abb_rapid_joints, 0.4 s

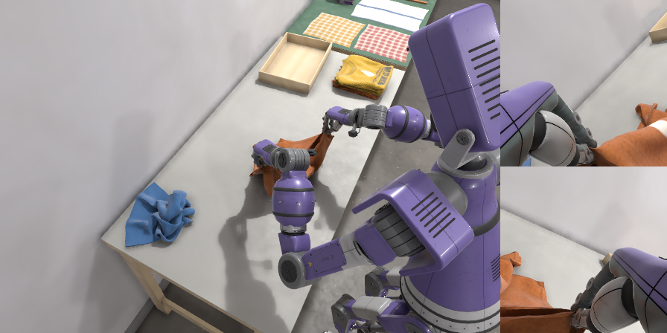R joints 50 39 -44 120 13 -76 53, 515 -128 159, 24 4 -97, 97 3 24, 0, tips 17 41 125, 22 53 127, 5 52 124, -13 47 122. L joints 39 26 -19 123 14 -84 30, 516 166 192, 24 -4 -97, -97 1 -24, 0, tips 13 -41 125, 22 -51 126, 4 -52 125, -13 -47 122. Torso joints 483. Base. Camera -52 651 1091, 50 -37 -78, -60 -80 0
T_ROB_R: MoveAbsJ [49.7,38.7,-43.6,120.4,12.5,-76.3,52.7], vmax, fine, tool0;
T_ROB_R: g_MoveTo 0.0;
T_ROB_R: Set_thumb [16.7,41.2,124.8];
T_ROB_R: Set_index [22.1,53.3,126.5];
T_ROB_R: Set_middle [5.2,52.1,124.2];
T_ROB_R: Set_ring [-12.5,46.7,122.0];
T_ROB_L: MoveAbsJ [39.0,26.3,-18.5,123.2,13.5,-83.7,29.5], vmax, fine, tool0;
T_ROB_L: g_MoveTo 0.0;
T_ROB_L: Set_thumb [12.6,-40.5,124.6];
T_ROB_L: Set_index [22.1,-50.6,125.8];
T_ROB_L: Set_middle [3.8,-51.9,125.4];
T_ROB_L: Set_ring [-12.5,-46.9,121.8];
Set_torso [482.8];
Set_base [0.0,0.0,0.0];

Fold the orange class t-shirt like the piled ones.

T_ROB_R: MoveAbsJ [54.0,40.1,-41.1,118.4,17.2,-74.7,48.6], vmax, fine, tool0;
T_ROB_R: Set_thumb [22.2,86.7,96.5];
T_ROB_R: Set_index [18.1,23.6,111.0];
T_ROB_R: Set_middle [5.2,41.2,118.6];
T_ROB_L: MoveAbsJ [42.2,25.8,-18.6,122.8,11.9,-85.1,29.6], vmax, fine, tool0;
T_ROB_L: Set_thumb [22.1,-85.5,96.6];
T_ROB_L: Set_index [17.2,-22.1,109.6];
T_ROB_L: Set_middle [5.1,-38.2,118.0];
T_ROB_L: Set_ring [-12.5,-47.4,121.8];
Set_base [-0.1,0.0,0.0];
